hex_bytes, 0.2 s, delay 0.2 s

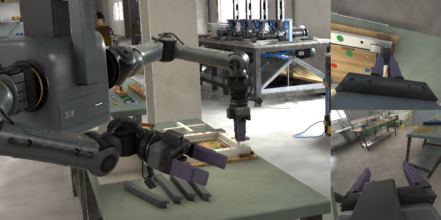R 74 318 945, 86 26 -44, -45 0 -89, 94. L 254 489 1809, 0 100 0, 26 0 -97, 17. Base. Camera 575, -1 20 98, 100 6 0

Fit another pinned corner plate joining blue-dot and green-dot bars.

800800800800800800000800800808800800800FFF800800800
